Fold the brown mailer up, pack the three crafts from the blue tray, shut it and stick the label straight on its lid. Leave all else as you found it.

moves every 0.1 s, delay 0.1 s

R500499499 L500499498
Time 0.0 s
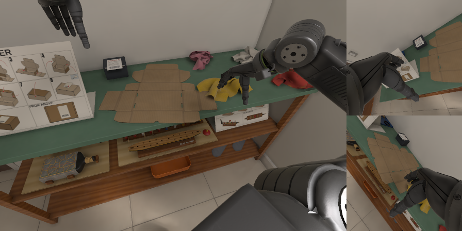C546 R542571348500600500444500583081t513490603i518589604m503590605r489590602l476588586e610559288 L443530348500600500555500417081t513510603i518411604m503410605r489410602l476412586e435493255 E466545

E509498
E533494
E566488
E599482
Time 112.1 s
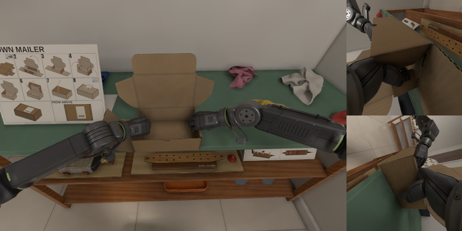C546 R519612347479585548402484486006t511532604i518551605m503549605r490552602l477551592e607566285 L468611350491560579400497491000t513467603i517457606m502459604r491460601l477460591e388587273 E498545

R500511500500501499500i499500500
R500511500500502498500i500498499m500497499l500499500
R500510500501502496500
R499510500501503495500
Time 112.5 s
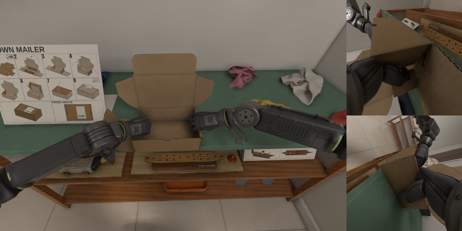C546 R519613348480586548402485487006t511531604i517550605m503550605r490552602l476552592e607566286 L468611350491560579400497491000t513467603i517457606m502459604r491460601l477460591e388587273 E498545

R499510500501503494500t502504499
R499510500501503494500i500499500l501498499
R499510500501503494500
hold
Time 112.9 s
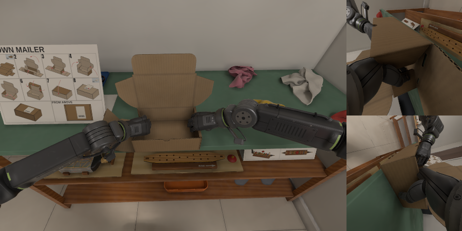C546 R519613348486587548401490490006t511531603i518551605m503550605r490552602l476551592e606565287 L467611350491560579400497491000t513467603i517457606m502459604r491460601l477460591e388587273 E498545

hold
hold
hold
hold
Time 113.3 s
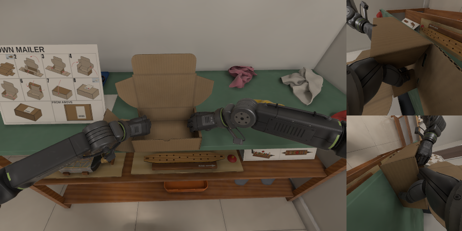C546 R519613348488587548401492491006t511531604i518551605m503550605r490552602l476551592e605564288 L468611350491560579400497491000t513467603i517457606m502459604r491460601l477460591e388587273 E498545

R500509500502501499500 Lt502481492i499512495m502505497r500502499
R500509500502502499500 L499503500t499500500i500501500m500501500r500501500
R501506500502503497500i500499500l500501500 L499502500t500501500i500499500m500499500r500499500l500499500
R500506500501504495500e497498504 L498501500t500501500i500499500m499498500r500498500l499498500
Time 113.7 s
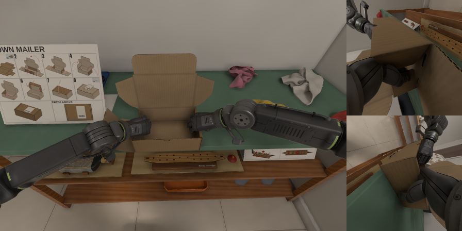C546 R519613348490587549401493493006t512530604i518550605m503549605r490552602l477550591e605564288 L468611350491561579400497491000t513469604i517456606m502458605r490460602l477460591e388587273 E498545

Rm501497499e497497504 L496500500t500501500i500497500r500497500l500497500
Ri500498499m501496499 L495498500t500502499i500497499m499497499r500497500l500496500
L494496500t500508500i500490499m499489500r499487501l499488501
L494492499t500516500i500486500m499485501r499485501l500481501
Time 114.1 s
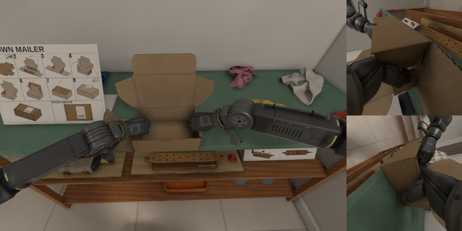C546 R519613347495587549400497496006t512531604i518550605m503549605r490552602l477551591e605563288 L467611350491560579400497491004t513471604i517453605m501455604r490457601l477456591e387586272 E498545

L495479499t500523500i500483500m501483501r499483501l499482501
L494465499500500500500m501488500l500488500
L488453498495501498500t500506500m501492500r501494500l500491499
L479448496488503496500t500497500m502496500r501494499l501495499
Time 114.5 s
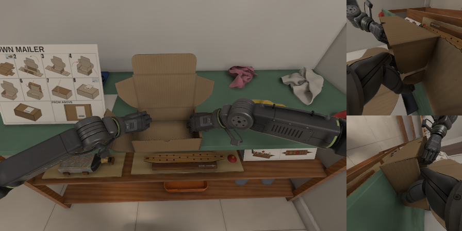C546 R519614347495587549400497496006t512531604i518550604m504549605r490552602l477551591e605563288 L465604350491559580400497491043t513492604i517436605m502437605r489439603l476437592e386584272 E498545

L466456493478505492500t500494501
L456467490469506489500r500497500
L449477489463507486500
L446481488461508485500
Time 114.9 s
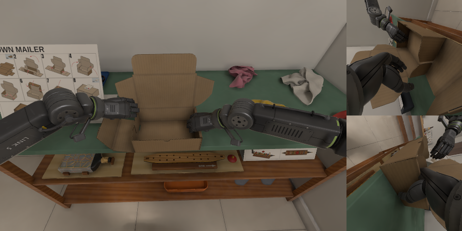C546 R519614347495587549400497496006t512531604i518550604m504549605r490552602l477551591e605563288 L454592347499577563400503496040t513487605i517435605m503434605r490434602l477433591e380572271 E498545

L444485488460509483500
L442489488462509483500e498490501
L439500490470508483500e497492498
L440513492479506483500e496494496
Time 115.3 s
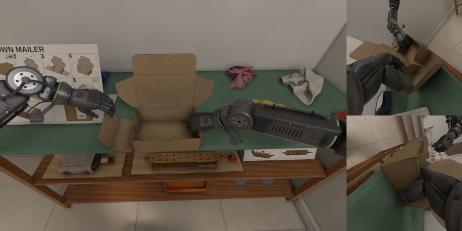C546 R519614347495587549400497496006t512531604i518550604m504549605r490552602l477551591e605563288 L437588342518595525402519500040t513487605i517435605m503434605r490434602l477433591e377566268 E498545

L454529495488504486500e497500494
L472540498494502489500
L488546499498501493500
R501505500 L498546500499500495500
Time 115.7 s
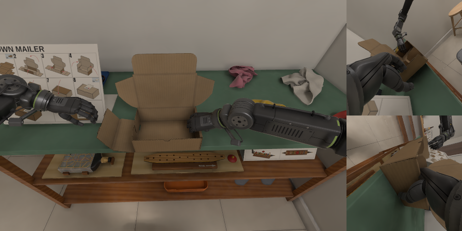C546 R519613347495587549400497496006t512531604i518550604m504549605r490552602l477551591e605563288 L424597341534593511406534501040t513487605i517435605m503434605r490434602l477433591e376565266 E498545

L501533499
L502519500
hold
hold
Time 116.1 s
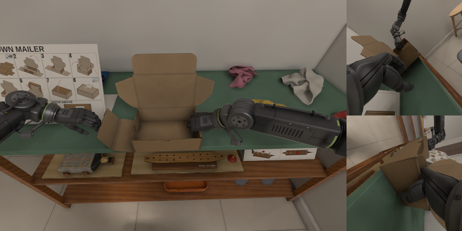C546 R519613347495587549400497496006t512531604i518550604m504549605r490552602l477551591e605563288 L423607341537592510407538501040t513487605i517435605m503434605r490434602l477433591e377569266 E498545

hold
hold
R501504500 L509508498
R501503500 L518516498500500499500
L528519498500500496500
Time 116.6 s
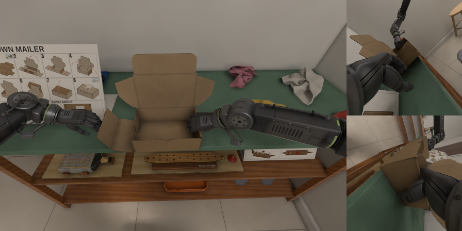C546 R519613347495587549400497496006t512531604i518550604m504549605r490552602l477551591e605563288 L425608340537592510407537501040t513487605i517435605m503434605r490434602l477433591e377570267 E498545

L532516500501500492500
Ri500499500m500495498 L526508500501500488500
L517500500501501484500
L511495500501501482500
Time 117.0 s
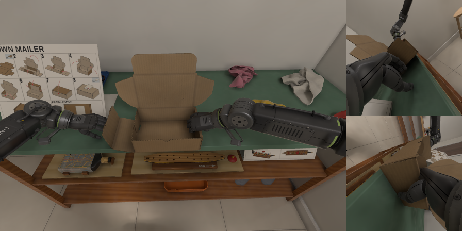C546 R519613347495587549400497496006t512531604i518550605m503549605r490552602l477551591e605563288 L433613340545589511411545501039t513486605i517435605m503435605r490434602l477433591e379574267 E498545

L510492500501502482500
L512488500501502484500
L515485500500501487500
L518482501
